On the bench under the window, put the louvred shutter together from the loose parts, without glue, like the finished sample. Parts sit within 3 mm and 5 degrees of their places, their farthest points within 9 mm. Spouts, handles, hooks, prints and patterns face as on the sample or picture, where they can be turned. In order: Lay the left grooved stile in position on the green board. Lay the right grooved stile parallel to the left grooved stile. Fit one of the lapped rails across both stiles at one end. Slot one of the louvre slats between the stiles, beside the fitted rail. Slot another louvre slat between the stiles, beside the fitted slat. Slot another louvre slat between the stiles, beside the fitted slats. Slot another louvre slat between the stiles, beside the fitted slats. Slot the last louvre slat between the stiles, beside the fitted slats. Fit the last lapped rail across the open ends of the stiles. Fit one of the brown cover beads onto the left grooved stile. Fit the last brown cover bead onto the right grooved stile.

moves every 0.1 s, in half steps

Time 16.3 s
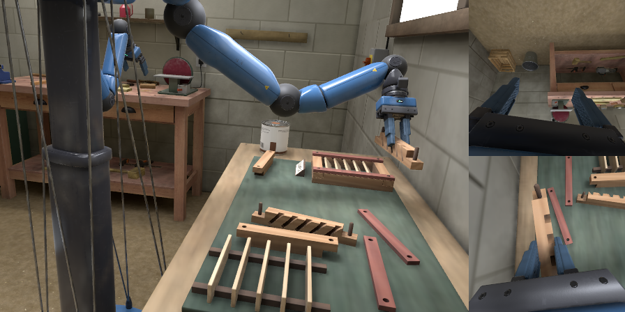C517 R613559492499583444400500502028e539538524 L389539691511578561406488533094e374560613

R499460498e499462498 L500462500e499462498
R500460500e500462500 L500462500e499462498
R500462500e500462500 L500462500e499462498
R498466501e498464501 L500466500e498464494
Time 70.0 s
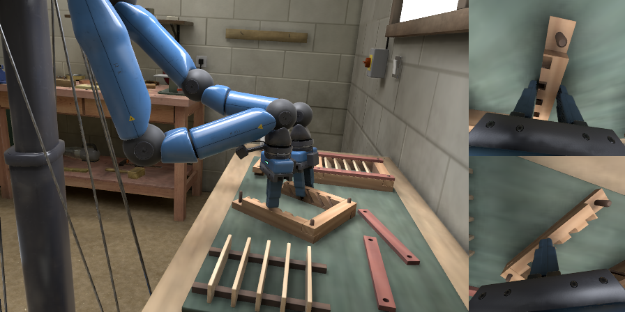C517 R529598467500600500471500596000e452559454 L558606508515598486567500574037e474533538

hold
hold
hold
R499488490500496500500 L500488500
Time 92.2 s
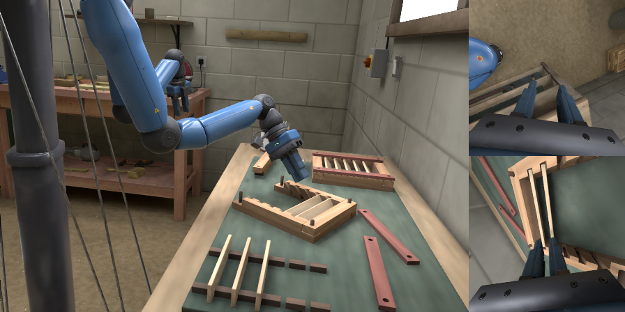C517 R552589496551576460440565547013e458556472 L446576642511597523560475576037e412562567

L497502505500500500500 B505508557
B506509565
R498498501 B506509570
B506510571
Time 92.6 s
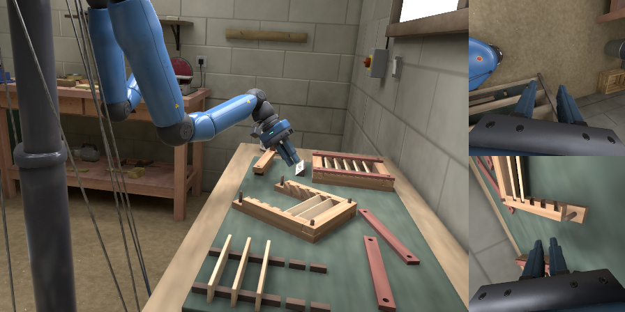C517 R551589533558576471432565534013e464556488 L418577654506597525543475587037e400562573

B506510570
B506509566
L500500500 B505508560
B504507550
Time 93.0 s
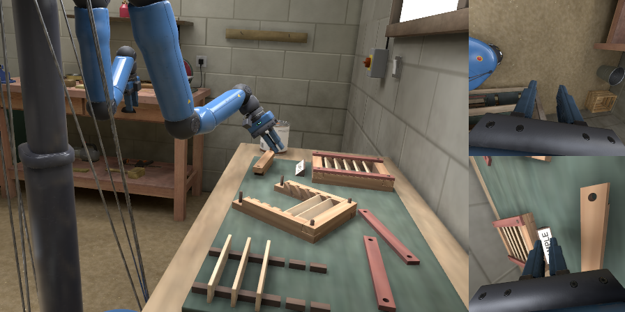C517 R544589567562576483426565519013e466556507 L389577660501597525525475594037e387562576

B503505538
B502503526
B501501512
hold
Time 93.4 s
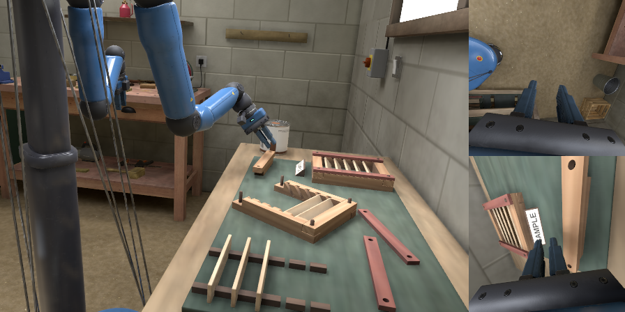C517 R539588577564576487425565515013e466556514 L379577660500597525519475595037e381562576

hold
hold
hold
hold
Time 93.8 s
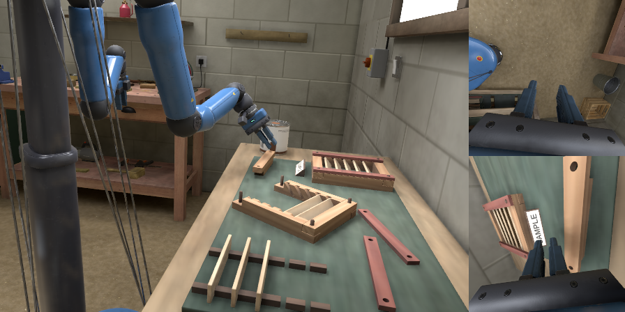C517 R540589577563576487425565515013e466556514 L380577659499597525519475595037e381562576

hold
hold
hold
R500496481501500502500
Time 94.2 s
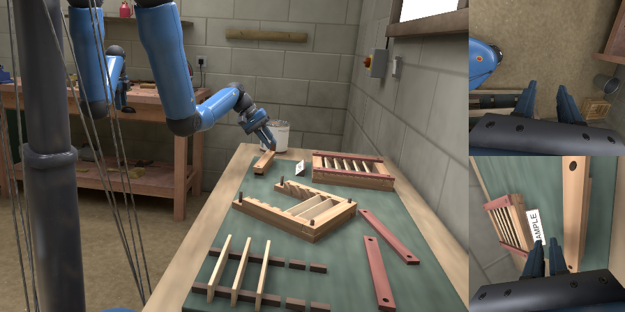C517 R540588576563576487425565515013e466556514 L379577660499597525519475595037e381562576

R497492459499500504500
R492492433499502509500
R489498413500502513512
R489502400500502513500
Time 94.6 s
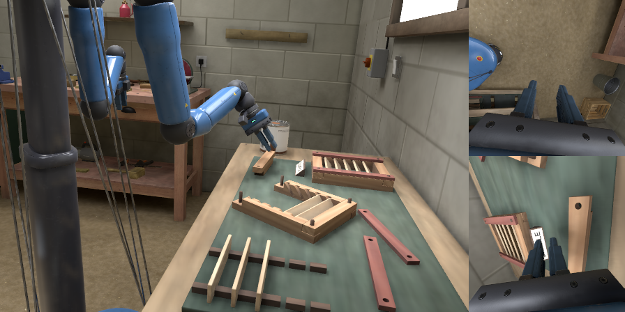C517 R538588560557581487421559515013e463559504 L379577660499597525519475595037e381562576

R488504396500502513500
R489504394498502513500
R489504394498502513500
R488506396498502513500
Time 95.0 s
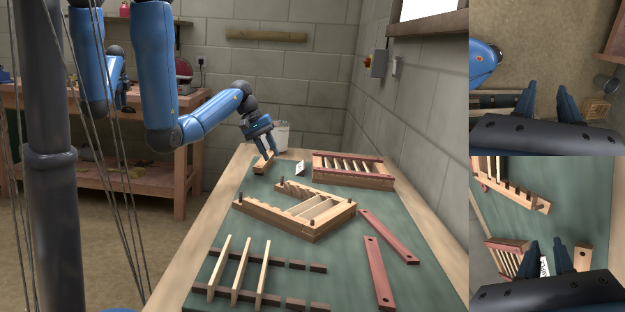C517 R535588537549586486415550516025e456562490 L379577659499597525519475595037e381562576

R488506396498502513500
R487504394498502513500
R489504394498502513500
R489504394498502513500
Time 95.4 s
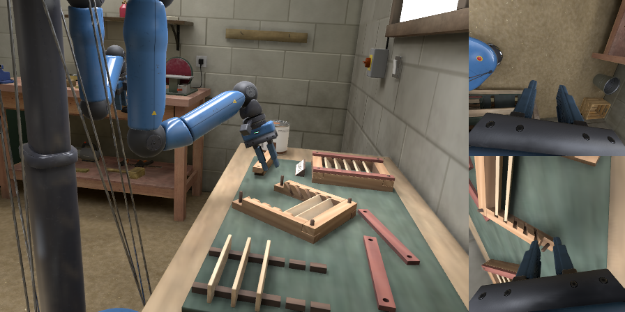C517 R533590513539591485410541517025e447562481 L379577659500597525519475595037e381562576

R488504396498502513500
R488504396498502513500
R489504394496502514500
R489504394496502514500
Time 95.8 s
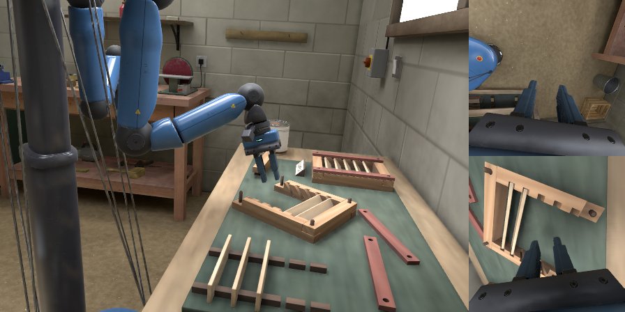C517 R530590490529594484407531517025e440562481 L379577659500597525519475595037e381562576

R489504394498502513500
R489504394498502513500
R489504394496500514500
R489504394496500514500
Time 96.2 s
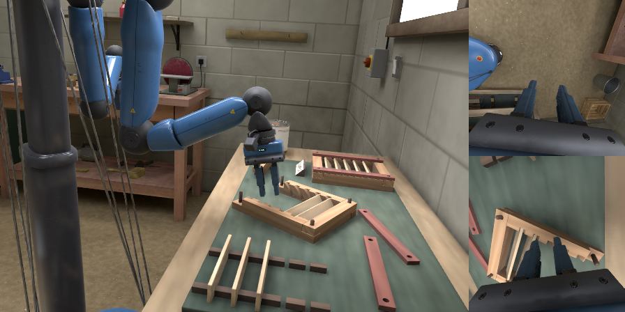C517 R527591466519597484404522517025e441562485 L379577659500597525519475595037e381562576

R489504394497502516500
R491502393496502514500
R491502393496500514500
R489502394496500514500
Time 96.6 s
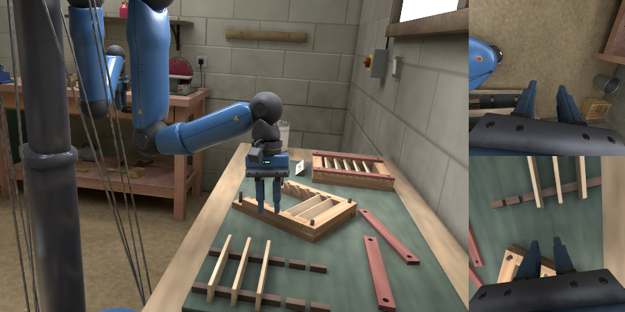C517 R524592443509598482402512518025e450562485 L379577660499597525519475595037e381562576

R489502394497500516500
R491504393497500516500
R491504398498500513500
R491502404498500511500
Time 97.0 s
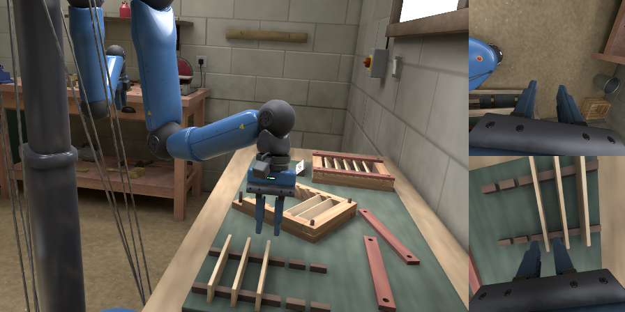C517 R522593420498598482402502517025e461561477 L379577659499597525519475595037e381562576

R493504411496500512500
R496506432497500510500
R497508454498500507500
R499504477
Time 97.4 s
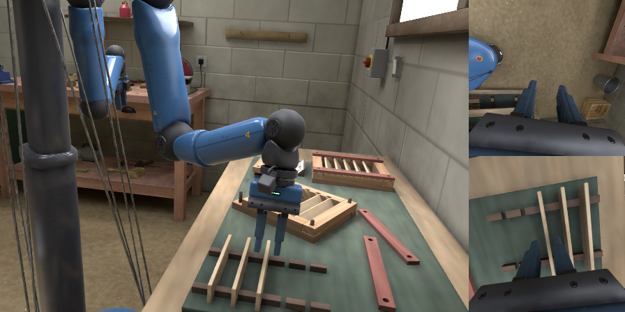C517 R520595407492598481402495517025e468560469 L379577659499597525519475595037e381562576

hold
hold
hold
R495516497501502502500
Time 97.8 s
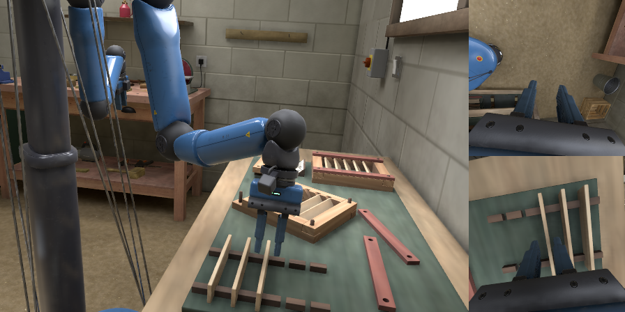C517 R520595407492598480402495517025e468559469 L379577660499597525519475595037e381562576

R491532492
R494538494499502503500
R499534498499502503474
R501524502500500500500
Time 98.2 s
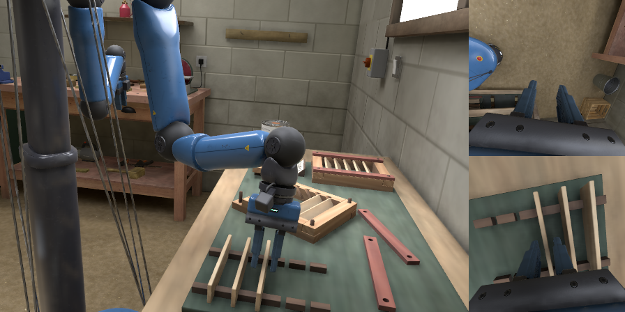C517 R519603406490598481402493519025e467560470 L379577659499597525519475595037e381562576

R501514502
R500506500
hold
hold
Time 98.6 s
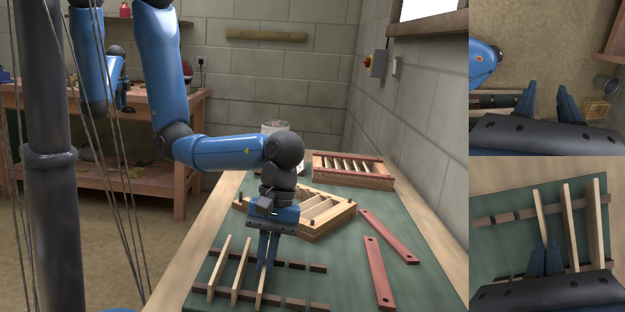C517 R520604406490598480402494519007e467560470 L379577659499597525519475595037e381562576

hold
hold
hold
R498480501
R499460504
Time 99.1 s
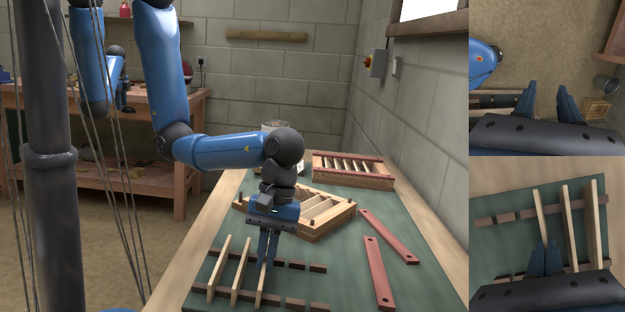C517 R520601406490598480402494519006e467560470 L380577659499597525519475595037e381562576

R503448520499504496500
R508446542497508491500
R514458567497512484500
R521476586495516479500
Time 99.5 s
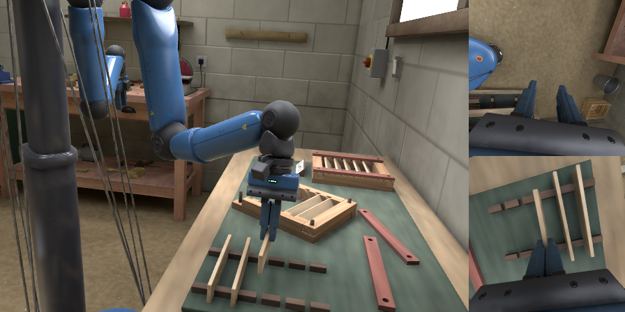C517 R522591417498598478403504526006e464561474 L379577659499597525519475595037e381562576

R523490598494518477500
R524498602494518475500
R525500604492518475500
R525500604492518475500
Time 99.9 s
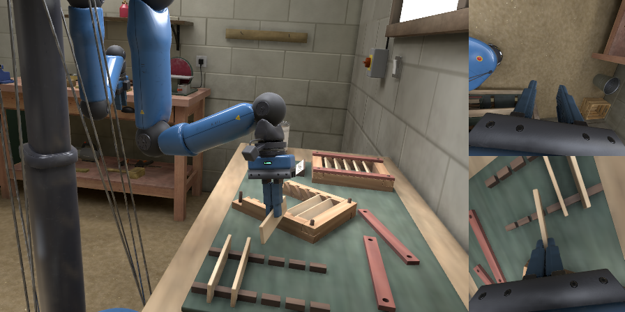C517 R527591440512595471411523538006e452562484 L379577660499597525519475595037e381562576

R525502604489518474500
R525502604489520474500
R525500604490520476500
R524500602488518477500
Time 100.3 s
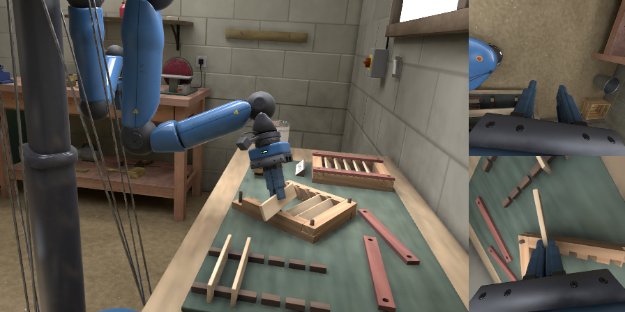C517 R532590463524588460423543548006e442562484 L379577660499597525519475595037e381562576

R524502602487518479500
R525502599487518479500
R525504593487518479500
R522510583486516484500
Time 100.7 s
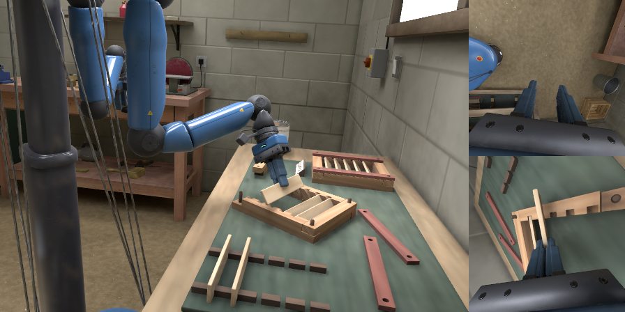C517 R537591484531579446438560552006e447562482 L379577659499597525519475595037e381562576

R518516559490510489500
R514520535496506493500
R507514515499504496500
hold
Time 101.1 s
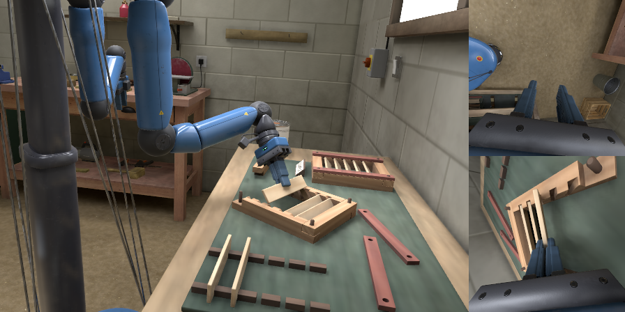C517 R540595491532575442444564552006e453562485 L379577660499597525519475595037e381562576

hold
hold
hold
hold
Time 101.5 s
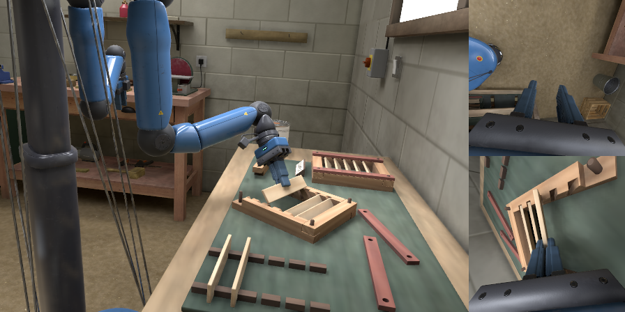C517 R540594491532575442444564552006e453562485 L379577659499597525519475595037e381562576

R502500499
R504502499498498501500
R507508496
R510514492
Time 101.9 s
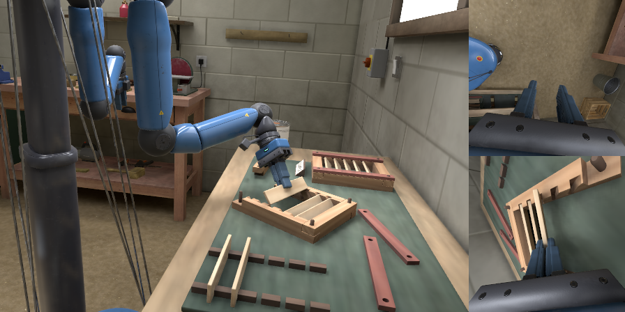C517 R541596490532575442443565551006e453562485 L379577659499597525519475595037e381562576

R511516490
R511516490
R509518490
R511518490
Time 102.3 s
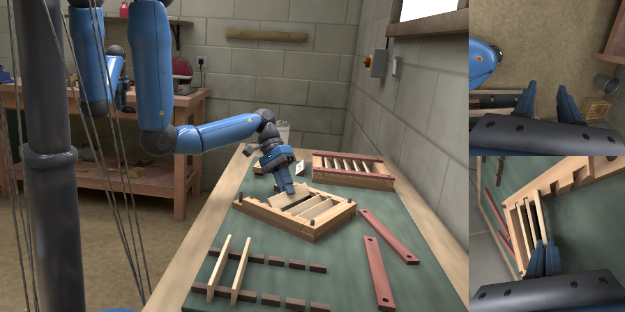C517 R543600488532575442443564551006e454562486 L379577660499597525519475595037e381562576

R511518490
R509516490
R509516490
R509514490
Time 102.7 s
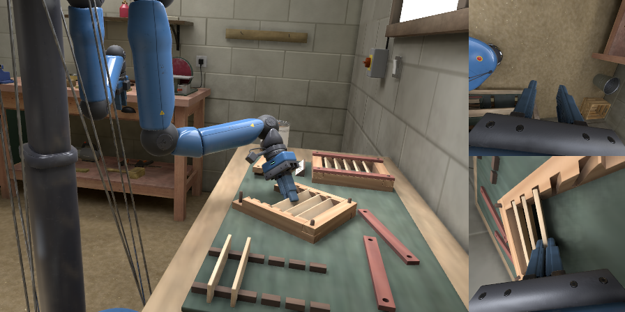C517 R546604486532575442443565551006e455562486 L379577659499597525519475595037e381562576

R504508494
hold
hold
R500500500501500502510
R500500500501500502507
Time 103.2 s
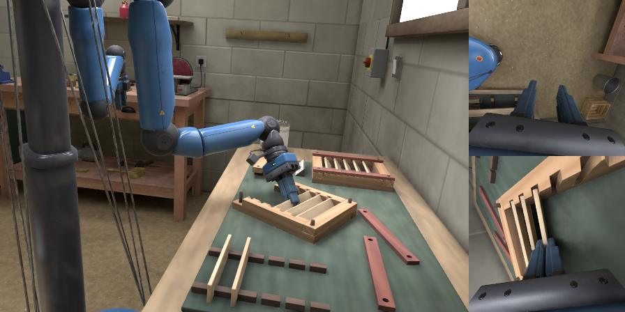C517 R546604486532575442443564551006e455562486 L379577659499597525519475595037e381562576

hold
hold
hold
hold
hold
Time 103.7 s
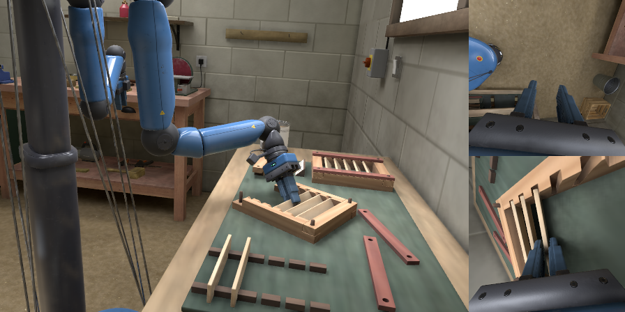C517 R546604486532575442443564551013e455562486 L379577660499597525519475595037e381562576

hold
R489480510
R480460515
R482446498503498501500
